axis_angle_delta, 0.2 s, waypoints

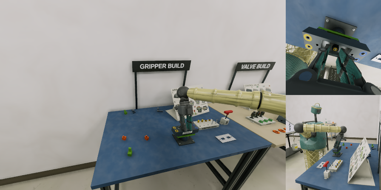R 634 -311 117, -41 -7 -91, 17 -99 0, 30. Base. Camera 143 -4 560, 92 -3 -39, -3 -100 0

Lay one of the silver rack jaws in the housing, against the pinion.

position: 1.0 0.5 2.4; rotation: 0.00 -0.37 -0.93 2.7; gripper: 6.2
base: 0.0 0.0 0.0
